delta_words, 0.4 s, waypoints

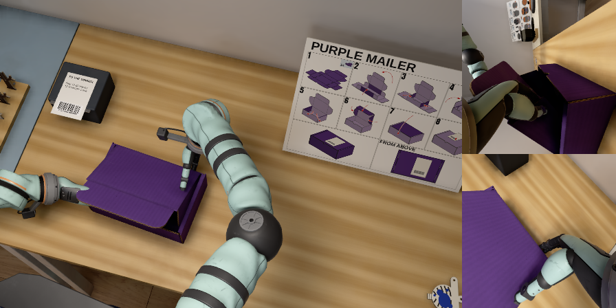R -110 1243 482, -27 71 -65, 8 68 72, 81, tips 13 -10 103, 18 90 104, 3 91 105. L -287 1243 461, 45 67 59, -87 17 47, 0, tips 15 -40 104, 17 -53 104, 3 -41 106. Base. Camera 1346, -1 92 39, 100 1 0

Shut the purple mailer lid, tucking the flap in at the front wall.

R left 8 away 2 ccw 1t500501500i500499501m500499500 L down 1 away 1 tipaway 0t499498499i500501500m500502499
